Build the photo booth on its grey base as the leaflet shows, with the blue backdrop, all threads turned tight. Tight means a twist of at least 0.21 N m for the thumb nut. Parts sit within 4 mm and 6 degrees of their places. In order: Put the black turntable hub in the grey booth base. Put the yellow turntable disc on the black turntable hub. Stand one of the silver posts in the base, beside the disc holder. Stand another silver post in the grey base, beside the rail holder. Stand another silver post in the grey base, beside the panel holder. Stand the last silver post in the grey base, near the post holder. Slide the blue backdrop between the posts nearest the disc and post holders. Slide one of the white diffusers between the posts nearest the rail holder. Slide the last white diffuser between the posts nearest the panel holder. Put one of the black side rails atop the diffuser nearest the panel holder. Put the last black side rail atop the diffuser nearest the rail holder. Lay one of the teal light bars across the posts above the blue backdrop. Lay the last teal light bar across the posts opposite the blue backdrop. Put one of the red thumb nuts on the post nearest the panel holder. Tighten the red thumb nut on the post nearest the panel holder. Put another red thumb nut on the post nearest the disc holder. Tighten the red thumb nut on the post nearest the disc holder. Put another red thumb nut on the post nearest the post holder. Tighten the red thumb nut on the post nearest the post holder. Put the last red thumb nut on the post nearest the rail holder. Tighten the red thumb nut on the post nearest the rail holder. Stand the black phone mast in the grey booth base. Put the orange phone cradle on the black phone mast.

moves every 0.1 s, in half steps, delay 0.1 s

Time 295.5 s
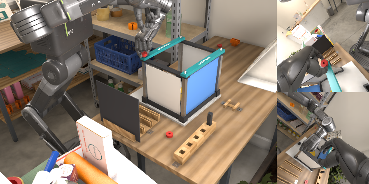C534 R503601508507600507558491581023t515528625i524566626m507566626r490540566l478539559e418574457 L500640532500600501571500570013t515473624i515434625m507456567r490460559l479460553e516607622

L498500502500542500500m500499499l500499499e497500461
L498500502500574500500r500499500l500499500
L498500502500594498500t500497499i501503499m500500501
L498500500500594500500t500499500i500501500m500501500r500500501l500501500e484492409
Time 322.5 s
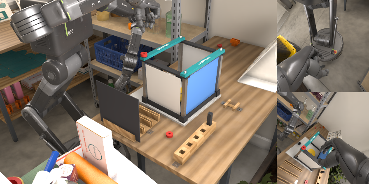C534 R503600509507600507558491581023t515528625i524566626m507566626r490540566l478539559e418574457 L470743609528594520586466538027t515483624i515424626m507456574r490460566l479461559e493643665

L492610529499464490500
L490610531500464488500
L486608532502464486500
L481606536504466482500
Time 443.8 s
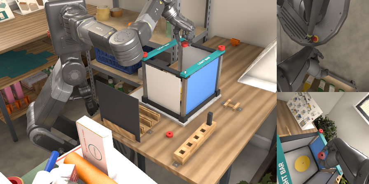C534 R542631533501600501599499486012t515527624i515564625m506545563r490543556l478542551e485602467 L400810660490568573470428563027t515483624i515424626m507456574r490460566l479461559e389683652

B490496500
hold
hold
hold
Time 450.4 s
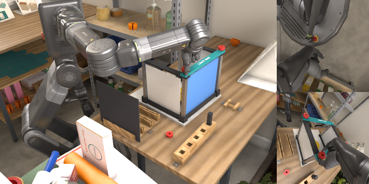C534 R539640494500600502513498599012t514527624i515565625m507543571r490540563l479539556e466603454 L396810656490568573471428563027t515483624i515424626m507456574r490460566l479461559e385683647

R499498504500610500500i501488497m500500497l500500498e423496470
R501498504500606498500i501489497m500500497r500500497l500500498 Le497500504
R501498506500600498500
R501498506500598500500t503510498i501491498m500500497r500501497l500501498e481498493
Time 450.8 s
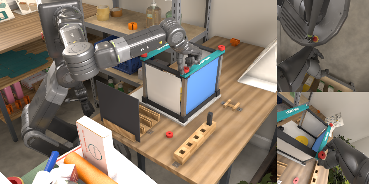C534 R539640494501600501577498564012t514527624i515565625m507543568r491540560l479539554e451602448 L396810656490568573471428563027t515483624i515424626m507456574r490460566l479461559e385684648

R501498506500598500500t503509498m500500497
R501498506498602500500t503508498i501492498
R501498506498604500500t503507499i501493498m500501498r499501499l500501499
R503498506498610500500t503506499i501494498
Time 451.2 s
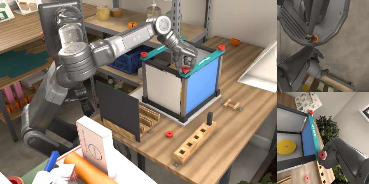C534 R539640494501600500600499503012t514527624i515566625m507544564r491541558l479540552e450601448 L396810656490568573471428563027t515483624i515424626m507456574r490460566l479461559e385684648

R503498504498610498500t501504499i500496499m500501500
R503498504498598498500t500501500i500499500m500499501r501500500l500499501e584508535
R501496504498570500500t499500500i500501501
R501496504498514500500t500499500i500501500
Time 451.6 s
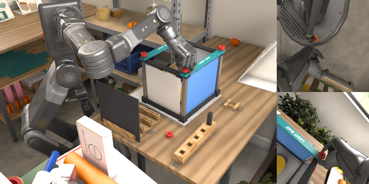C534 R539640494502600499578498437014t514527624i515566625m507544564r490542557l478541551e465603453 L396810656490568573471428563027t515483624i515424626m507456574r490460566l479461559e385683648

R502498502498458500500t501498500i500501500r500499500
R500498500500416500500t501497500i500502500
R498498500500396500500i500503500
R500498502500392500500i500503500m500500503r500499502l501500502
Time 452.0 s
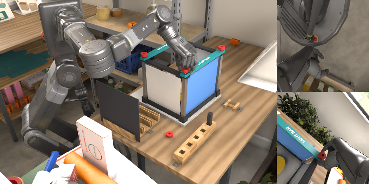C534 R539640494501600499587498450017t514524624i515568626m507543564r491541557l478540552e461603452 L396810656490568573471428563027t515483624i515424626m507456574r490460566l479461559e385683648

R502498502500394498500m500500506r499500504l501499503e438496478
R503496504502398498500m500500506r499500503
R504496503502402498500m500500505r500500502
R504498503502402498500m500500504r500500502l500500502
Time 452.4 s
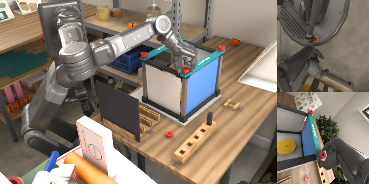C534 R539640494501600500598499519019t515523624i515571626m507543570r490540560l479539555e449601447 L396810656490568573471428563027t515483624i515424626m507456574r490460566l479461559e385683648

R504498503502402498500
R504498503502398498500r500500502l500500502
R502498502500392500500r500500502l500500502
R502498502500386500500m499500501r500500502
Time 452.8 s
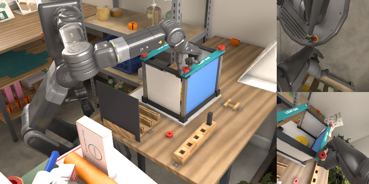C534 R539640494501600502565498576019t515523624i515571626m507543573r490540563l479539557e453602449 L396810656490568573471428563027t515483624i515424626m507456574r490460566l479461559e385683648

R501498504500386500500r500500502l500500502
R501500504500390500500t501505500i500495500r500500502e596502549
R501498504500404500500t501504499i500496499
R501498504500428500500t501501500i500498500
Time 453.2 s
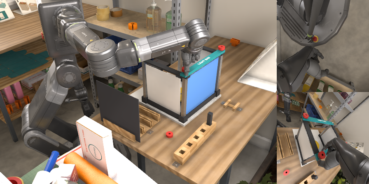C534 R539640494500600503495497600018t515524624i515570626m506543574r490540565l478539559e470603456 L396810656490568573471428563027t515483624i515424626m507456574r490460566l479461559e385683648

R500498502498460500500t500501500i500498500
R500500502t500505499i501494499m500501499r500500499l501500499
Rt500511498i501489497m500500497r500500497l501500497
Rt500512497i501487496
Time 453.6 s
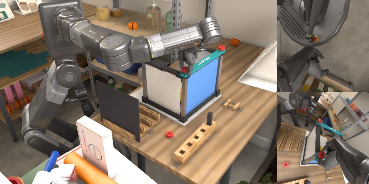C534 R539639494499600503463497593014t516526624i516567625m506543574r490540566l479539559e478603462 L396810656490568573471428563027t515483624i515424626m507456574r490460566l479461559e385683648

Ri501489497m500500497r500500497l501500497
Rt501512497i501489497m500500497r500500497l501500497
R502498502500512502500m500500497
R502498502500528502500m500500497r500500497l500500498
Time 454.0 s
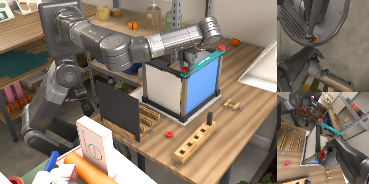C534 R539640494499600502463497593012t515528624i515566625m506543569r491540561l480539555e478603462 L396810656490568573471428563027t515483624i515424626m507456574r490460566l479461559e385683648

R500500502500562500500
R500500502498592500500m500500497r500501497l500501498
R500498502500614500500
R500498502500618500500m500500497r499501498
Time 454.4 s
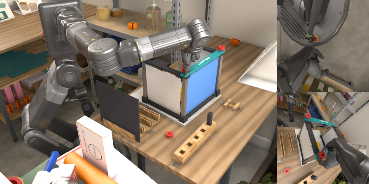C534 R539640494499600502509498600012t514528624i515566625m506543566r491540558l479540553e469603456 L396810656490568573471428563027t515483624i515424626m507456574r490460566l479461559e385683648

R500498502500614498500t503511497m500501498r499501499l500501499
R501498504500606498500
R501498504500600498500e448496481
R501498504500596498500m500501499r500501499l500501499
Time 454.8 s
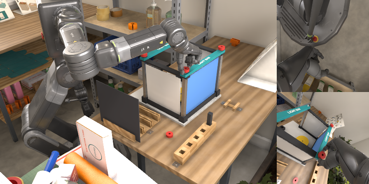C534 R539640494501600501575498566012t515528624i515566625m506544563r490541557l479541552e453601448 L396810656490568573471428563027t515483624i515424626m507456574r490460566l479461559e385683648

R501498504500596500500
R501498504500598500500
R501498504500602500500
R503498504498608500500
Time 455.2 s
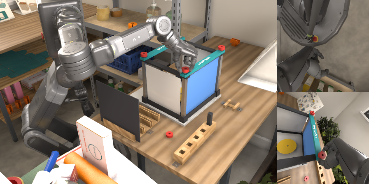C534 R539640494502600501600498507013t515528624i515566625m506545563r490542556l478542551e449601447 L396810656490568573471428563027t515483624i515424626m507456574r490460566l479461559e385683648

R503498504498614500500r500501500
R503498504498608500500t501505499i501495499
R501498504498596500500t499500500i500501500r500499500
R501498504498550502500t500499500r500499500
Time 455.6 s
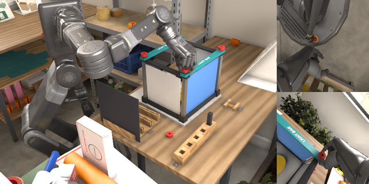C534 R539640494503600499579498439013t514527624i515566625m506545563r490543556l478542551e462603452 L396810656490568573471428563027t515483624i515424626m507456574r490460566l479461559e385683648

R502498502498492502500t501499500i500502500
R500500500500438502500t501498500i500502500
R498500500500404502500t501498500
R498498500500392500500
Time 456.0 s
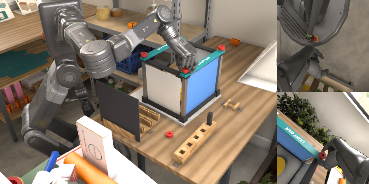C534 R539640494502600499586498448017t514525624i515569625m506545563r490542556l478542551e464603453 L396810656490568573471428563027t515483624i515424626m507456574r490460566l479461559e385683648

R500496502500392500500e427492472
R502496502500394500500
R503498504502398498500
R504498503502402498500t500499500m500499504r500500503l500499503
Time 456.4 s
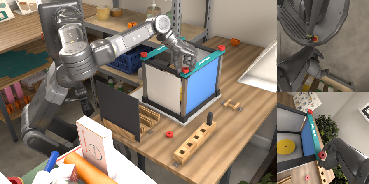C534 R539640494501600500598499518018t515524624i515569625m506545563r490542556l478542551e450601448 L395810656490568573471428563027t515483624i515424626m507456574r490460566l479461559e385684648

R504498501502402498500i500501500m500499505
R504498501502400500500r500500503l500499503
R504498503502396500500m500500502r500500503l501499504
R503498504500390500500m500500502r500500503
